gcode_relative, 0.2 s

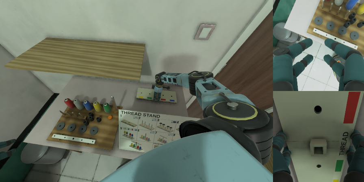R 476 -453 18, 0 0 -100, -79 62 0, 112, tips 19 -64 131, 19 64 131, -19 64 131, -19 -64 131. L 423 372 302, 48 -13 -86, -26 -97 0, 21, tips 19 19 131, 19 -19 131, -19 -19 131, -19 19 131. Base. Head -30 52. Camera 118 -38 738, 53 -31 -79, -50 -87 0

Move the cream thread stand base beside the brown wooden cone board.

T1 G91 G1 X0.5 Y-0.1 Z21.5 A0.0 B0.0 C0.0 S97.4
T2 G91 G1 X0.6 Y-0.3 Z-0.1 A0.0 B0.0 C0.0 S21.5
